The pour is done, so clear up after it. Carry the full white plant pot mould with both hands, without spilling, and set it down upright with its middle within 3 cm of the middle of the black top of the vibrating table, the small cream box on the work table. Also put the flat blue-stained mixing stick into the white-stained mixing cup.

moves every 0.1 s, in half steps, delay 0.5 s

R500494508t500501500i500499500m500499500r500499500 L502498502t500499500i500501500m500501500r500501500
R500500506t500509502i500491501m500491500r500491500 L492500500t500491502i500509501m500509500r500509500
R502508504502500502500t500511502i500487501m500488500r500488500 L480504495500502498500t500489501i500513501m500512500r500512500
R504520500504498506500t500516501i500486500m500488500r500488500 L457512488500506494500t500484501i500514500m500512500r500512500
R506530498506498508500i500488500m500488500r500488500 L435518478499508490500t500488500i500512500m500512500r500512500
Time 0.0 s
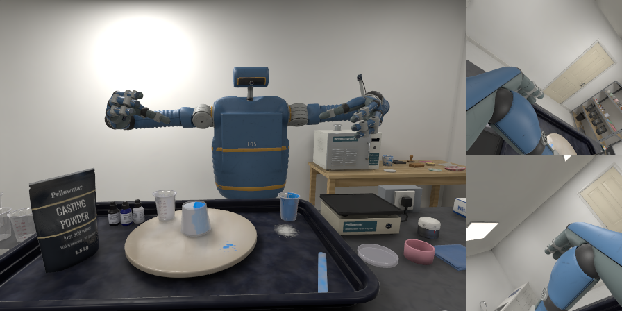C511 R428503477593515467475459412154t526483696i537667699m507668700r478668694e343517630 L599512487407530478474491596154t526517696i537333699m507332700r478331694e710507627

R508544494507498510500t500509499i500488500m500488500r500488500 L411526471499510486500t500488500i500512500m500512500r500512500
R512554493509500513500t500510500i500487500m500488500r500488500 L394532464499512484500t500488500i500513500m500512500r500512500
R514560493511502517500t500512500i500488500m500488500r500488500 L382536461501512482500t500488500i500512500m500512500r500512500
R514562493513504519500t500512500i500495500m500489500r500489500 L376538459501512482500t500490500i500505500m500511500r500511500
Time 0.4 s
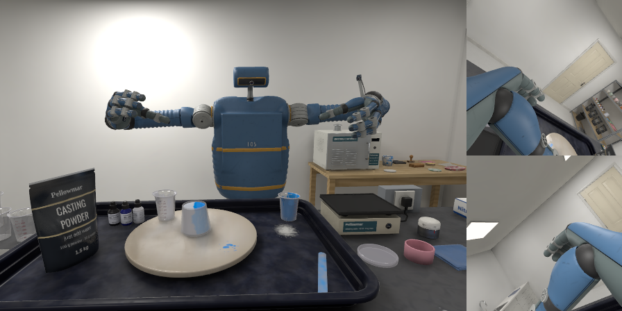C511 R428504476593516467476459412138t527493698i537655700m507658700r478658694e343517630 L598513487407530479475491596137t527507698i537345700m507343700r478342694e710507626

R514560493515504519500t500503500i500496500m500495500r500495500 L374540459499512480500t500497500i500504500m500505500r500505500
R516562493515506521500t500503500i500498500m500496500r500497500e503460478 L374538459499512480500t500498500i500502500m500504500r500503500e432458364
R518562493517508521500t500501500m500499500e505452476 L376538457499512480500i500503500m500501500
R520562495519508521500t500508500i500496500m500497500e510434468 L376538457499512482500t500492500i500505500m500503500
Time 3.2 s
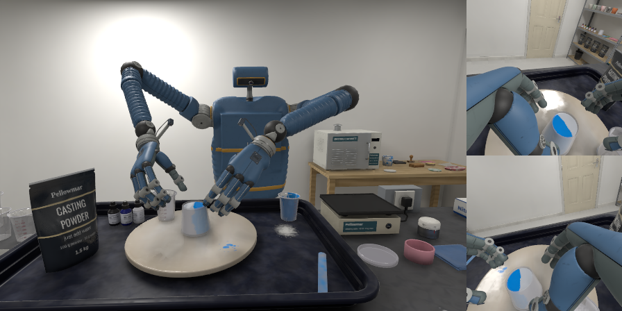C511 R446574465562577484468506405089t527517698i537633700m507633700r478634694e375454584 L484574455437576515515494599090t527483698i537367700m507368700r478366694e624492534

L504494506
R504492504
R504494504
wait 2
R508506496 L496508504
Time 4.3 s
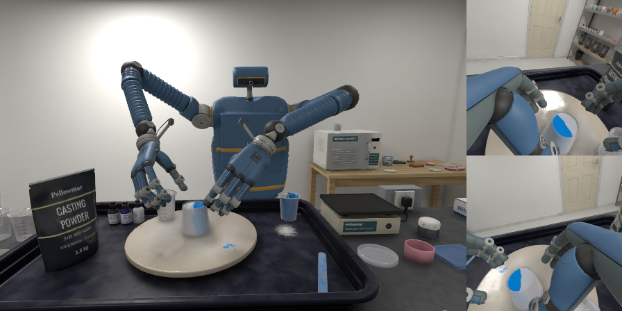C511 R446574465562577483468506406089t527517698i537633700m507633700r478634694e375454584 L484574455437576514515494599090t527483698i537367700m507368700r478366694e624491534

R539544488t500503500i500498500m500499500r500497500 L468542506i500502500m500501500r500503500
R530530496t500509500i500495500m500496500 L475528509t500491500i500505500m500503500
R518514499t500502500i500498500m500499500 L488514507t500498500i500502500m500501500
Rt500508499i500495499m500496499 Lt500492500i500505500m500504500
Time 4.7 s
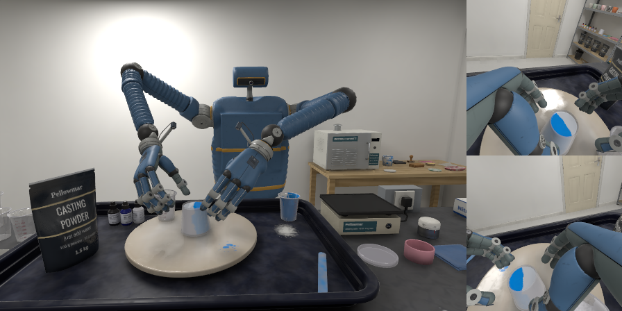C511 R450579462562577484468506405090t527517698i537633700m507633700r478633694e377457579 L481579454437576515515494599090t527483698i537367700m507368700r478367694e620495532

Rt500497500i500501500m500499500 Lt500503500i501500500m500502500
Rt500502500i500497500m500496500r500496500 Li500504500m500504500r500504500
Rt500503500i500489500m500489500r500488500 Lt500503500i500511500m500511500r500512500
Rt500503500i500494500m500493500r500494500 Lt500497500i500501500m500501500r500506500
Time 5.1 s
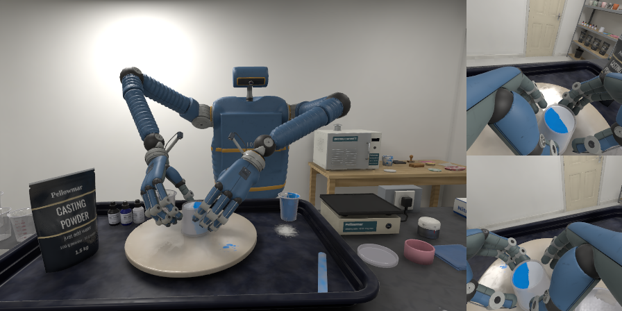C511 R456588459562577484468506406082t527522698i537629700m507630700r478629694e379463571 L475588454437577514515494599082t527478698i537370700m507370700r478370694e613500531

Rt500504500i500499500m500501500r500497500 Lt500490499i500502499m500499499r500503500
Rt500511499i500498500m500503500 Lt501483498i500504499m500498499
Rt501518497i500493499m500500499 Lt501481498i500509499m500503499
Ri500492499 Lt501484498
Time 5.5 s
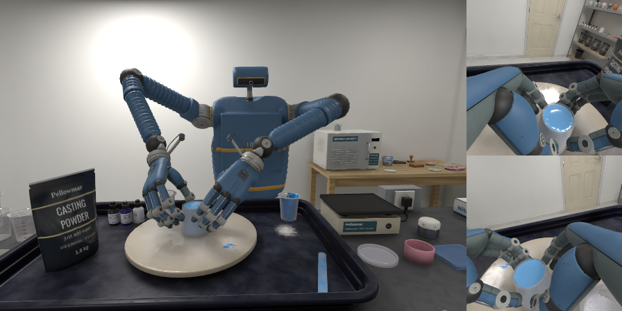C511 R457589459562577483467506406076t527525698i537627699m507627699r478628694e379464570 L474589454437577514515494599078t527477698i537374700m507373700r478372694e613500531

Rt501517497i500487498m500495499r500496500 L502496502t501483498i500513499m500505500r500503500e490514497
Rt501515498 Lt501482497i500512499m500504500r500504500
Rm500496500r500496500 Lt501482497m500504500r500504500
Rt501516498 Lt501481497i499512498r500503500
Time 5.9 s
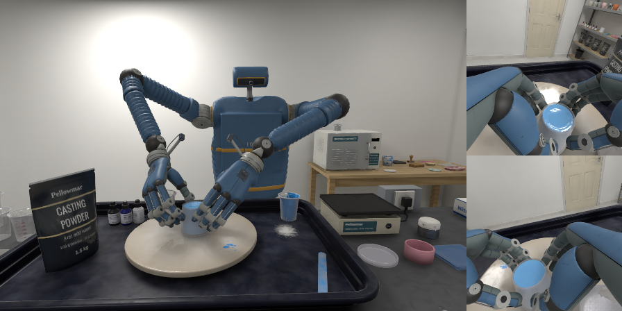C511 R457589459562576483467506406069t527528698i537623700m507623699r478621694e379465570 L474589455437577514515494599071t526474698i537377699m507376699r478379694e613500531

Rt500516498i500488499m500498500r500498500 Li499513498m500502499r500503500
Rt500516497i500487499m500498500r500498500 Lm500502499
Rt500516497i500486499m500497500r500497500
hold
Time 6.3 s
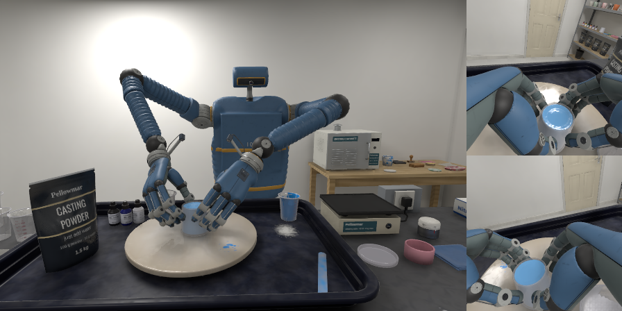C511 R457589459562576483467506406061t527533697i537622699m507618698r478618694e379465570 L474589454437577514514494599064t526470698i537378700m507382699r478381694e613501531

Lt501483497i500513498m500502500r500501500
Rt500517497i499486498m500498500r500498500
hold
hold
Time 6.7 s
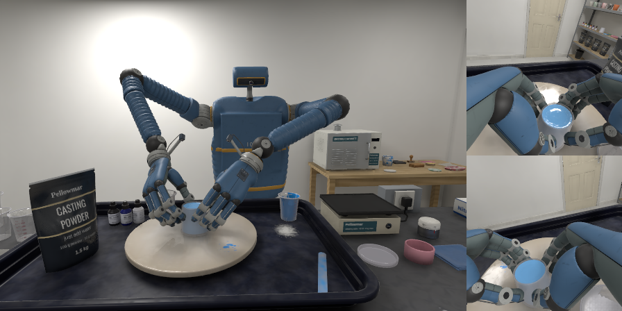C511 R457589459562577483467506406056t528536698i537621700m507615698r478615694e379465570 L473589454437577513515495599059t526466698i537379700m507384698r478385694e613501530

Rt501517497i500485498m500498500r500498500 Lt501484497i500513498m500502500r500502500
hold
hold
R500494502t500517496i499485497m500497499r500498500
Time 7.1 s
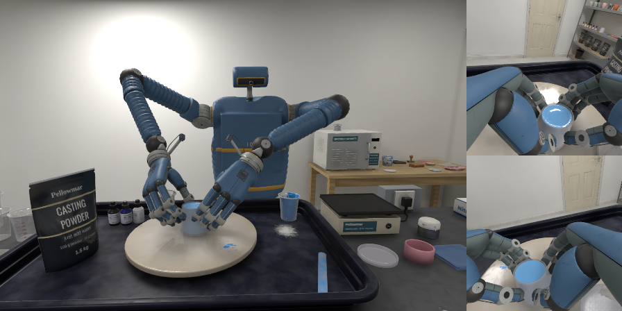C511 R457589458562577483467506406053t527538698i537620700m507613698r478613694e379464570 L473589454437577514515494599056t527465697i537380700m507386698r478386694e613501530

R500492502 L506492504
R500488502 L506486504t501484497i500513498m500502500
R500482502 L506480504
R500474504 L506474504
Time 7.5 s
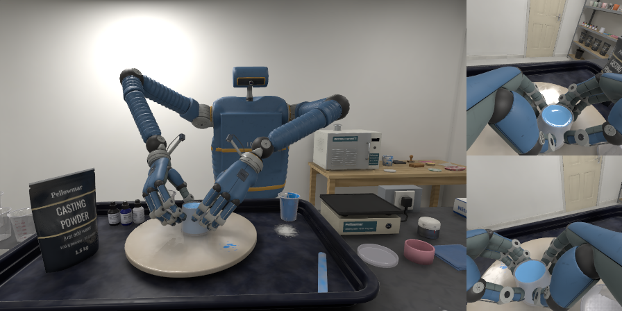C511 R457589458562577483467506406051t527539698i537619700m507612699r478610694e380464570 L473589454437577514515494599054t527464697i537381700m507386698r478388694e613501530

R500466504 L506466504t501484497i499514498m500503500r500501500
R500460504 L506462504
R500458502 L506458502
R500460502 L506460504t501483497i500514498r500502500
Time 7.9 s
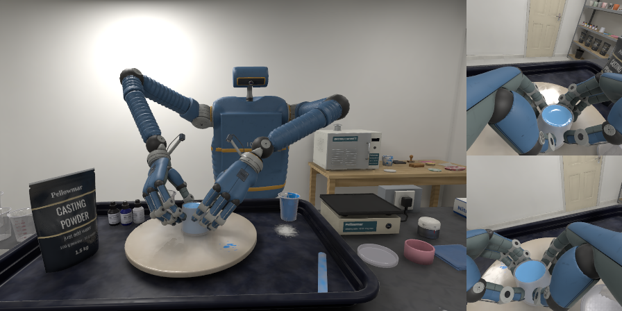C511 R457589458562577483467506406050t527539698i537618700m507611698r478608694e380464570 L473589454437577514515494599053t527463697i537381700m507387698r478388694e613501530

R500462502 L506464504
R500470504 L506470504
R500476504 L506476504t501482496i500515497m500504499r500501500
hold
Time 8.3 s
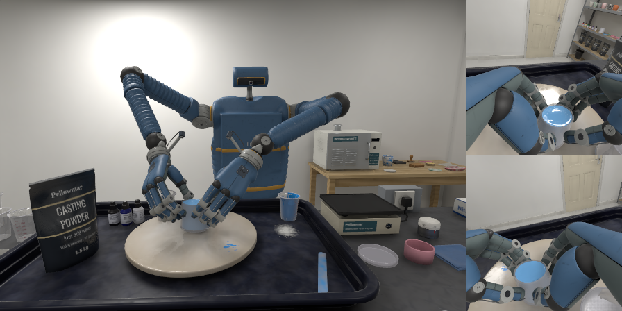C511 R457585458562576483467506406049t527540698i537618700m507611698r478608694e380461571 L473585455437577514515494599052t527462698i537382700m507387699r478389694e613499531

R500488502
hold
hold
hold
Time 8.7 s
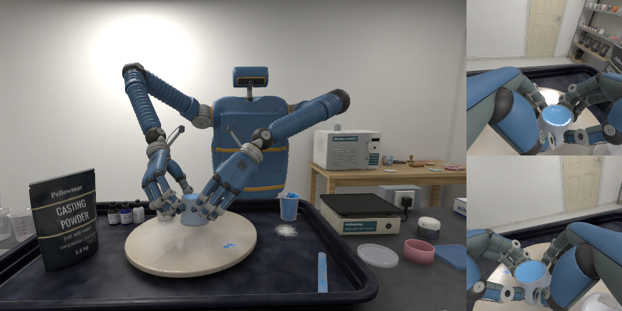C511 R457580458562577483467506406049t527540698i537618700m507611698r478608694e382457573 L473580455437577514514494599051t527462698i537382700m507388699r478391694e613495531

hold
hold
hold
hold
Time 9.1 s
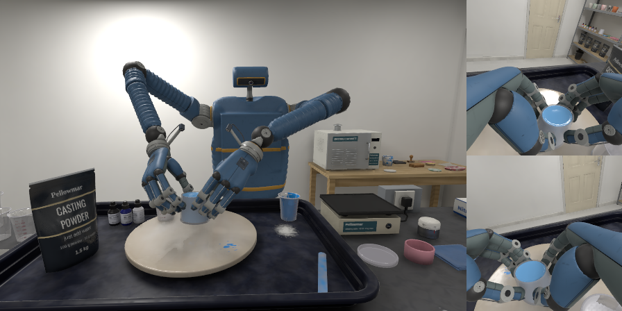C511 R457579458562577483467506406048t527540697i537617700m507611698r478608694e383456573 L473579455437577514514494599051t527462698i537383700m507388699r478391693e613494531

hold
hold
hold
hold
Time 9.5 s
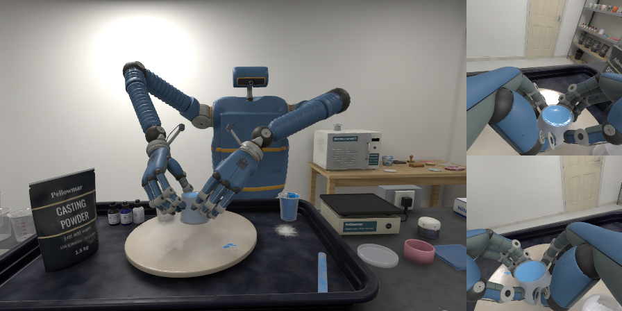C511 R457579458562577483467506406048t527540697i537617700m507611698r478608694e383456573 L473579455437577514514494599051t527462698i537383700m507388699r478391693e613494531

hold
hold
hold
hold
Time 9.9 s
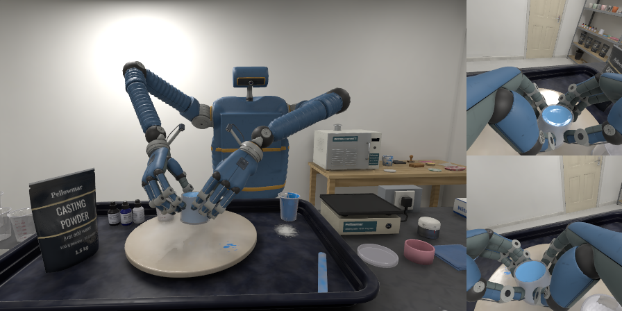C511 R457579458562577483467506406048t527540697i537617700m507611698r478608694e383456573 L473579455437577514514494599051t527462698i537383700m507388699r478391693e613494531

hold
hold
hold
hold
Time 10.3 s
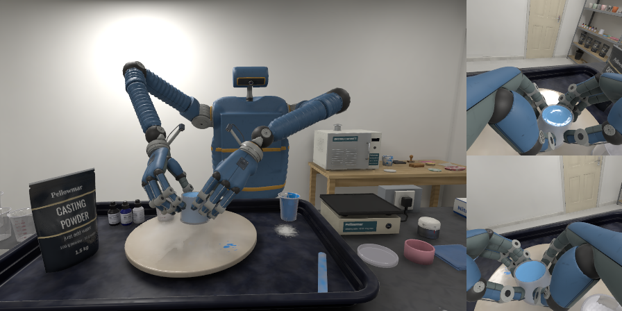C511 R457579458562577483467506406048t527540697i537617700m507611698r478608694e383456573 L473579455437577514514494599051t527462698i537383700m507388699r478391693e613494531

hold
hold
hold
hold
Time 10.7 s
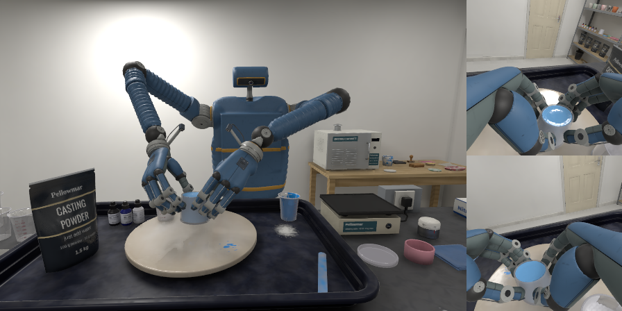C511 R457579458562577483467506406048t527540697i537617700m507611698r478608694e383456573 L473579455437577514514494599051t527462698i537383700m507388699r478391693e613494531

hold
hold
R504484504 L510486505
R508476504 L516476505
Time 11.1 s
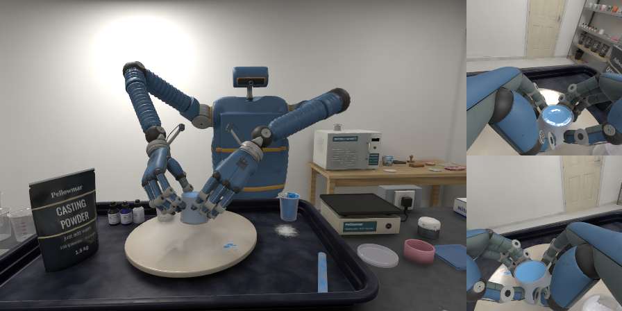C511 R457579458562577483467506406048t527540697i537617700m507611698r478608694e383456573 L473579455437577514514494599051t527462698i537383700m507388699r478391693e613494531

R518464507 L524464507
R528454508 L533454510
R543446510 L549446511
R557440513 L563440514
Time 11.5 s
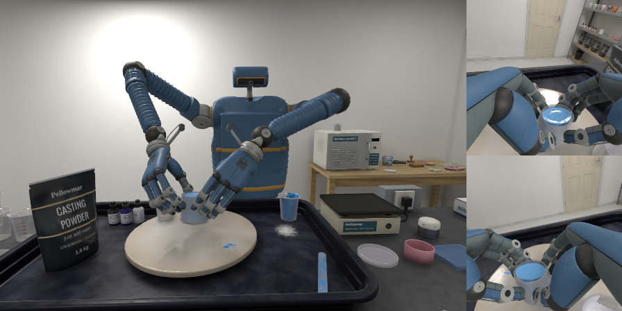C511 R457579458562577483467506406048t527540697i537617700m507611698r478608694e383456573 L473579455437577514514494599051t527462698i537383700m507388699r478391693e613494531

R577442516498496500500 L583442519500498500500e569482520
R593448517500492500500 L601448524500494500500
R609460518500488500500 L619462527500492500500
R619474519500486500500 L629474529502490500500
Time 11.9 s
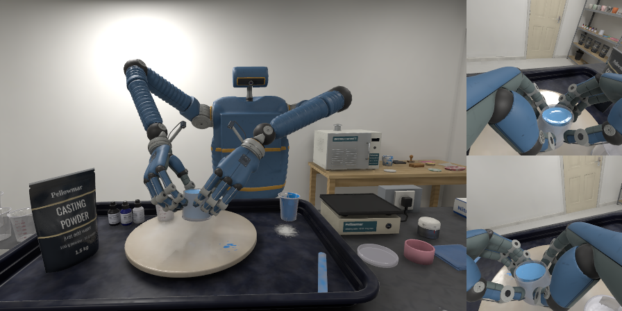C511 R460576459562576483467506406048t527540697i537617700m507611698r478608694e385453574 L476576455437577513514494599051t527462698i537383700m507388699r478391693e616492532

R627484521500486500500 L634484532502488500500
R627490521500484500500 L634490534502488500500e605502548
R629490521500484500500 L634492536502488500500e603506552
R627490521500484498500 L634492536502488500500e601504558
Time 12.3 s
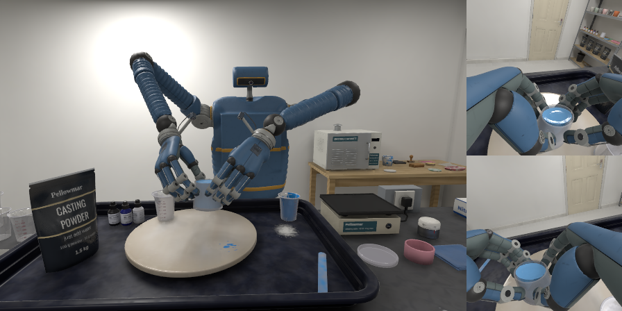C511 R471567460562576483468505405048t527540697i537617700m507611698r478608694e393444573 L487568457437577512512495599051t527462698i537383700m507388699r478391693e627486536

R627492521500486498500 L634494536504488500500e597504562
R627492523498486498500 L634494534504488500500e592504565
R629492523498486500500 L634494534504488498500e590504569
R629492521498484500500 L632494533502488498500
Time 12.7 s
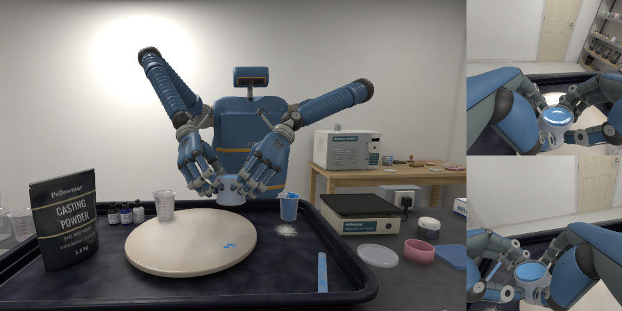C511 R491565463563577488475506403048t527540697i537617700m507611698r478608694e405440568 L507565461436577506505496600050t527462698i537383700m507388699r478391693e645484543

R627490519500484498500 L632492533502488498500
R627492519500484498500 L632494533502488500500
R625492521500486498500 L630494535502488500500e575510584
R625490521498486498500 L630492533502488500500e571514586
